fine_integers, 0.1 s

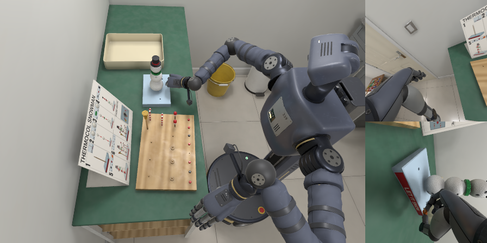R 490 -458 55, -8 -71 -70, 99 -12 0, 3, tips 18 31 106, 19 54 108, 7 44 67, -10 41 60, -22 41 54. L 462 315 349, 0 0 -100, -92 -38 0, 96, tips 15 12 123, 21 -106 124, 4 -106 125, -13 -107 122, -28 -104 102. Base. Camera 619 469 1090, -12 -53 -84, -99 11 7
49000,-45787,5524,18681,16611,-7817,290,1760,3106,10591,1936,5370,10754,656,4421,6690,-1017,4146,5982,-2182,4070,5392,46218,31549,34930,26063,-17463,9,9600,1509,1199,12309,2108,-10566,12423,399,-10621,12530,-1252,-10689,12155,-2813,-10439,10221,0,0,0

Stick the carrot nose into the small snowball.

46174,-48536,4528,19799,15617,-8289,31,1817,3221,10456,1980,5094,10561,656,4401,6688,-1008,4181,5965,-2099,4022,5337,46208,31553,34933,26069,-17464,15,9600,1509,1197,12310,2108,-10566,12423,399,-10620,12530,-1252,-10689,12155,-2813,-10439,10221,2,0,0
